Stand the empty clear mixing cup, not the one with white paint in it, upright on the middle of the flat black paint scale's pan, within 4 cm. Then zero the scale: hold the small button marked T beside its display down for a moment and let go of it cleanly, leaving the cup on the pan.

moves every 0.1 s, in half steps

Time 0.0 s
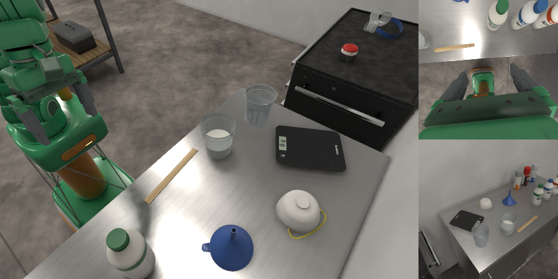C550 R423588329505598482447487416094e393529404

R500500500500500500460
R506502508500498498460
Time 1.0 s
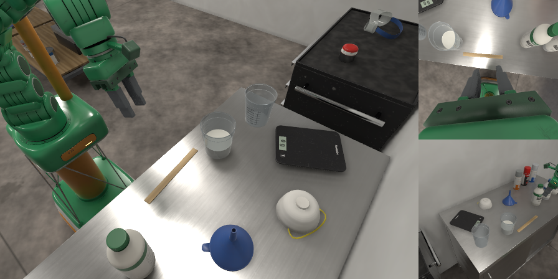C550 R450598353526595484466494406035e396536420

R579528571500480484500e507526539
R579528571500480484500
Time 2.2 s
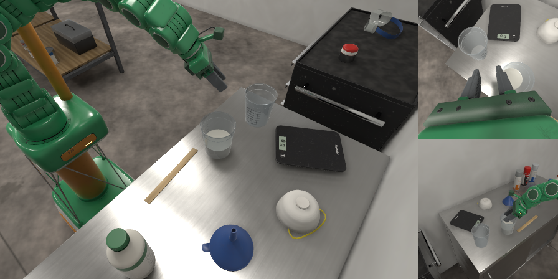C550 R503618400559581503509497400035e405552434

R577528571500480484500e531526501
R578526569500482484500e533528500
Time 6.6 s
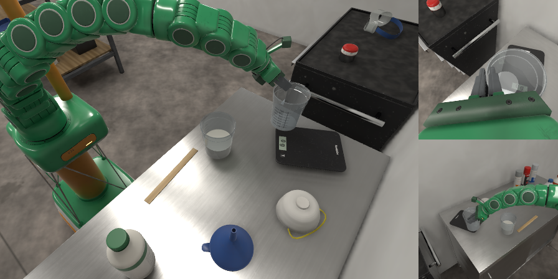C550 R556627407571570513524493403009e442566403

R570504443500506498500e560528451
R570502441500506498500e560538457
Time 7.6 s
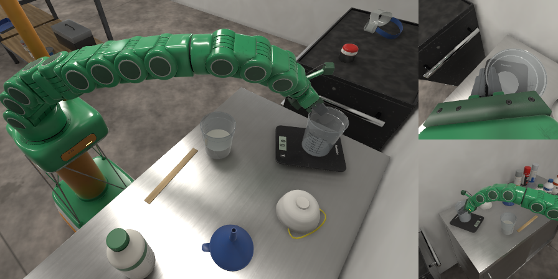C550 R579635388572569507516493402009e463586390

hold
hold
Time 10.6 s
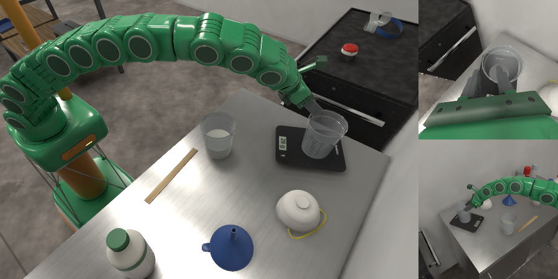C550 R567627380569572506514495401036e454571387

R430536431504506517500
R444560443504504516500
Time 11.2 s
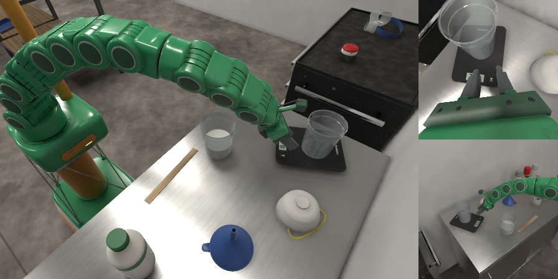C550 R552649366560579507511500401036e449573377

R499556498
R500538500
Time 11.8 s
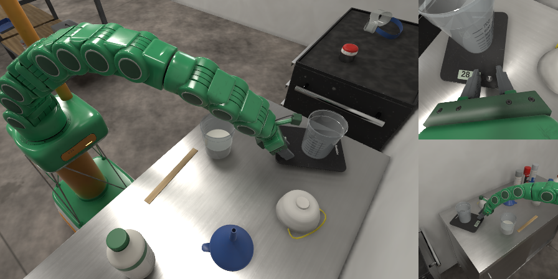C550 R552659366560580507511500401036e451578377

hold
R500500500500502500464
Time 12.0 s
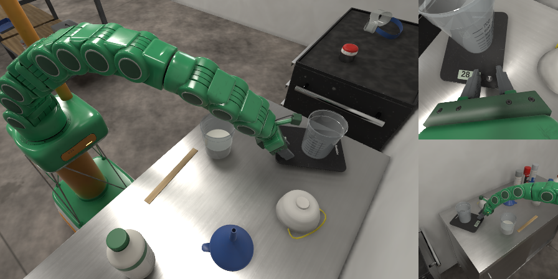C550 R552659366560580507511500401035e451578377

R502504500
R502508500
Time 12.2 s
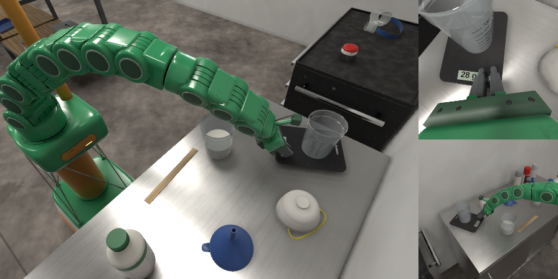C550 R552659366560580506510500400007e451579377

R500510500498500500500
R500510500
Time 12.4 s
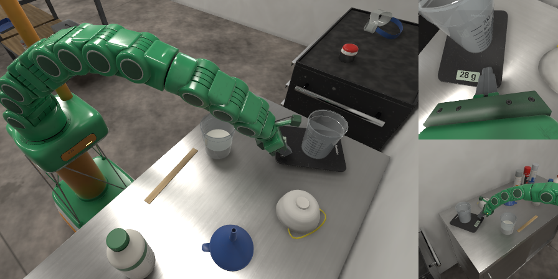C550 R553661366560580505510499400000e452579377

R500510502
R500508502
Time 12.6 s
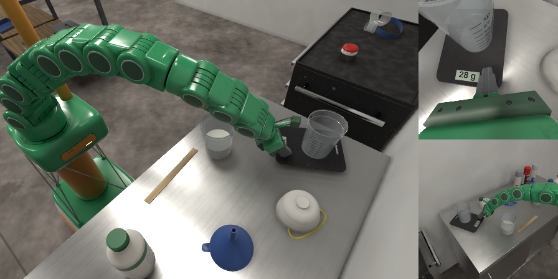C550 R553662366560580505510499400000e452580377

R498508500
R498508500
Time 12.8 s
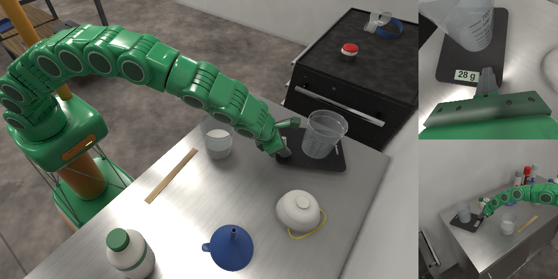C550 R553662366560580505510499400000e452580377

R500508500
R500510500
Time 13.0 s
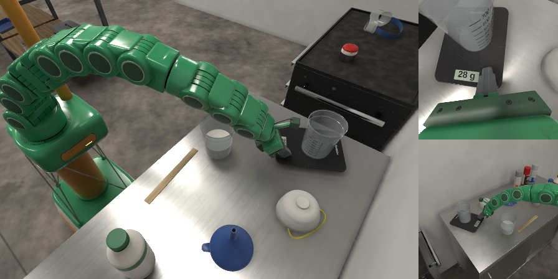C550 R553663366560579505510499400000e452580377

R500500500
hold
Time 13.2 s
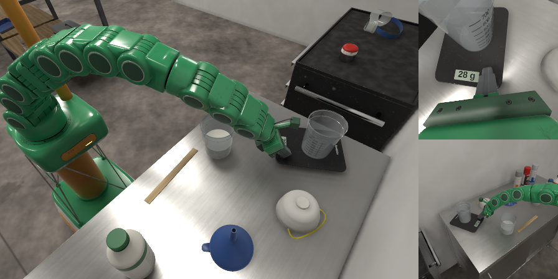C550 R553662366560580506510499400000e452580377

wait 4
R500504500
R500506500
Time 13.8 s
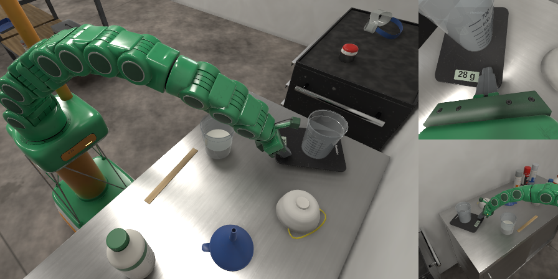C550 R553663366560580506510499400000e452580377

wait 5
R500502500
R500490500
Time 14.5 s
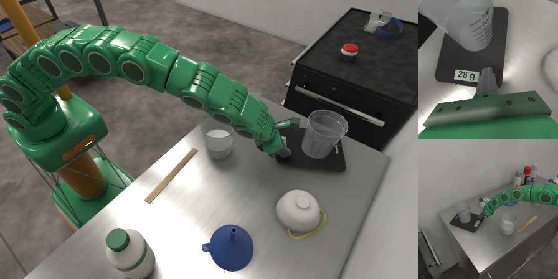C550 R553663366560580506510499400000e452580377

R498474500
R492460500
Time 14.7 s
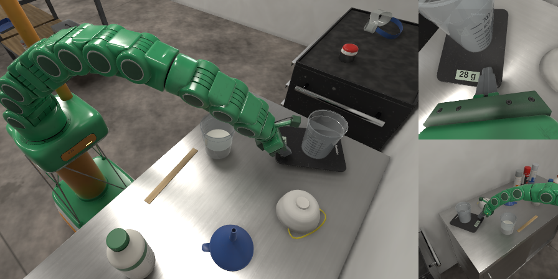C550 R552660366560580506510499401000e451579377

R488458499
R492474500
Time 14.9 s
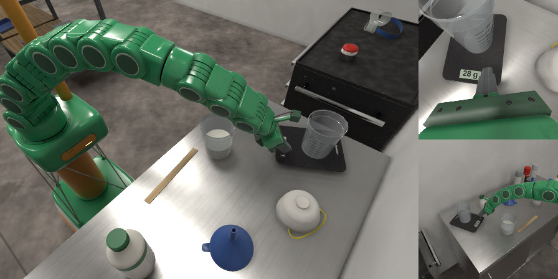C550 R551655366560580505510499400000e449575378

hold
hold
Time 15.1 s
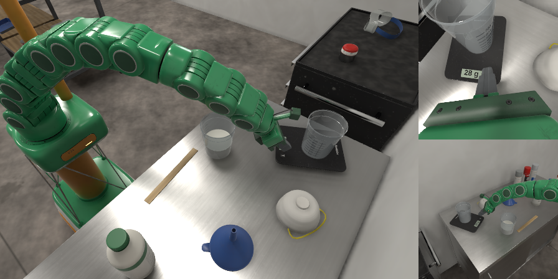C550 R551654366560580505510499400000e449574378

hold
R490488500500500500540
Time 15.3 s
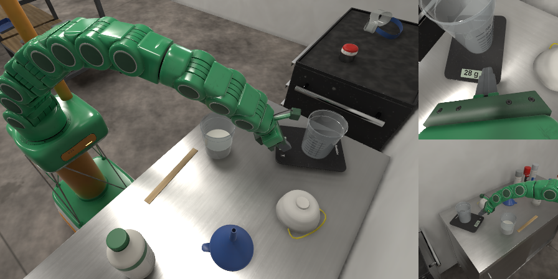C550 R550654366560580506510499400000e449575378

R476474498500500500540
R456456495500500500540
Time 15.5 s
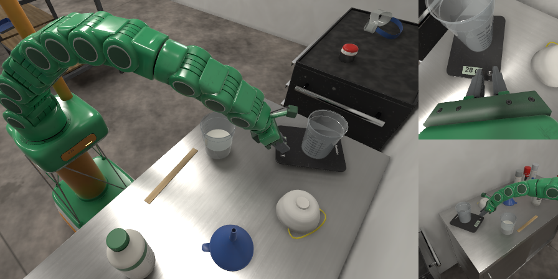C550 R547651366560580506510499400029e447571378

R442440494500500500540
R434430492500500500540
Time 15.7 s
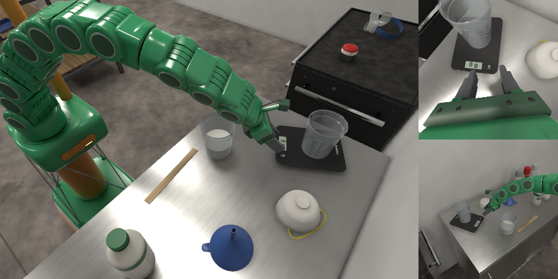C550 R540644365561579505510499400057e441564377

R434434494501500502540
R442438494500500502529
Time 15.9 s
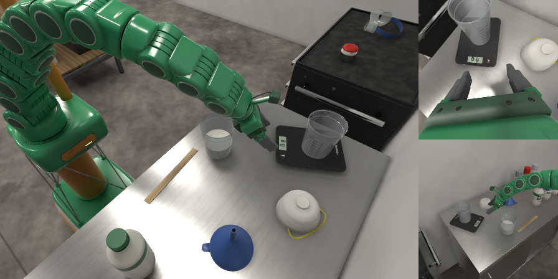C550 R533637364561579505509500400086e434557377

R451450496
R464464497
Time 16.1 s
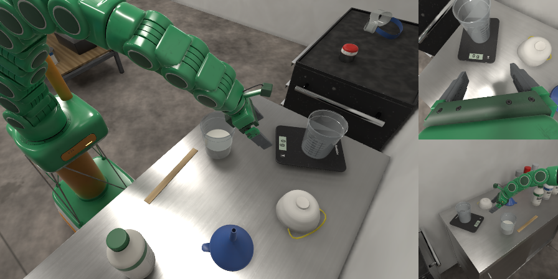C550 R528632364561579505509499400094e428551377

R478478497
R488486497
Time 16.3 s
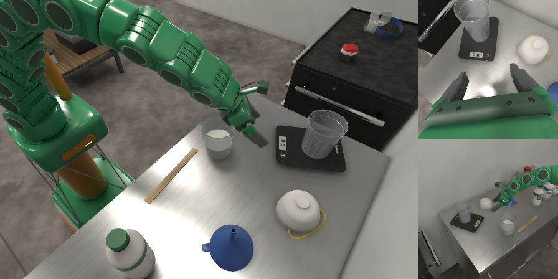C550 R526630363560580505509499400094e426549377

hold
hold
hold
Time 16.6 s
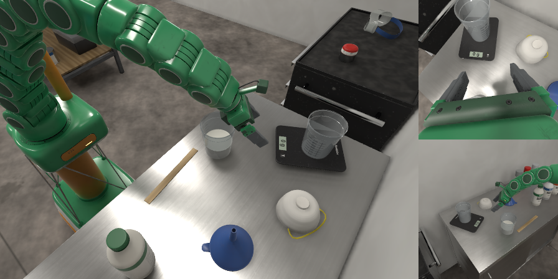C550 R526629363560580505510499400094e425548377

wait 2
R502498500
hold
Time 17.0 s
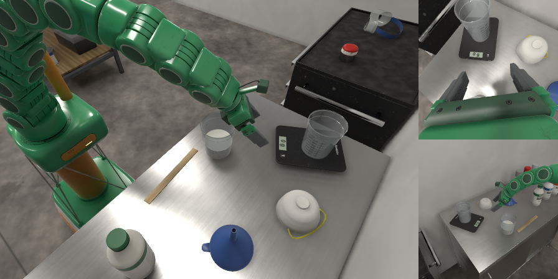C550 R526629363560580505510499400094e426548377

hold
hold
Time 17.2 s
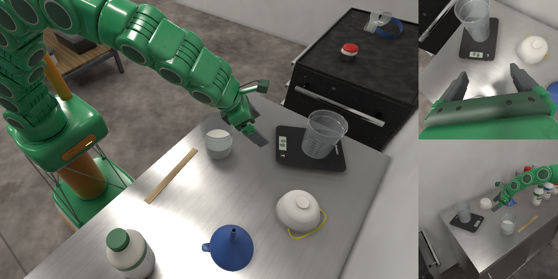C550 R526629363560580505510499400094e426548377

hold
hold
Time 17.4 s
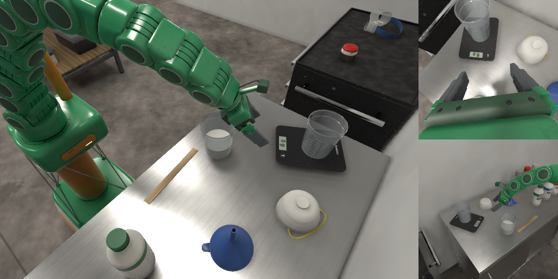C550 R526629363560580505510499400094e426548377

hold
hold
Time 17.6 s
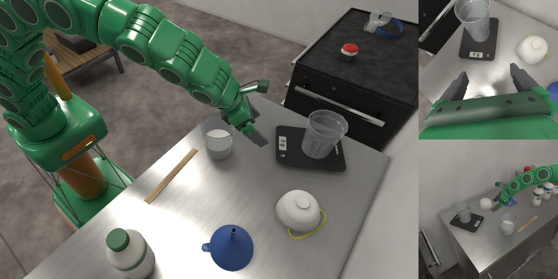C550 R526629363560580505510499400094e426548377

done
